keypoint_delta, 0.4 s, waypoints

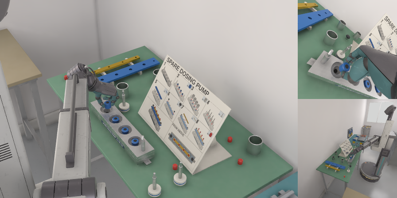R -187 1139 1393, 1 100 0, 91 -1 42, 22, tips 15 27 122, 24 64 123, 6 63 123, -8 29 64, -17 31 56. Base. Camera 1220, -1 63 78, 100 1 0

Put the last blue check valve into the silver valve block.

R493506505512500505485501495t501513496i498493498m500495498r500500499l502500500 B500500500
